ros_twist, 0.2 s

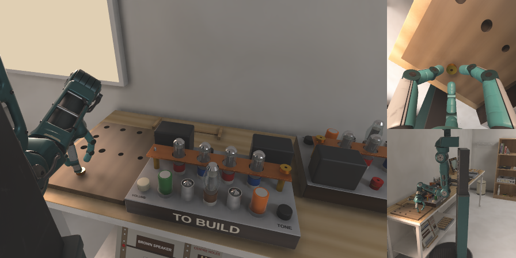R 321 3 61, 0 0 -100, -29 -96 0, 36, tips 0 -27 152, 23 13 152, -23 13 152. Base. Camera -251 -203 497, 83 -19 -52, -21 -98 2

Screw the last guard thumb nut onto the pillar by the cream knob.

twist: {linear: {x: 0.000, y: -0.002, z: -0.085}, angular: {x: 0.00, y: 0.00, z: 0.00}}
gripper: {position: 0.034}
thumb: {thumb_x: 0.000, thumb_y: 0.012, thumb_z: -0.002}
index: {index_x: -0.008, index_y: -0.005, index_z: 0.002}
middle: {middle_x: 0.010, middle_y: -0.003, middle_z: 0.000}
cmd_vel: {linear: {x: 0.000, y: 0.000}, angular: {z: 0.00}}
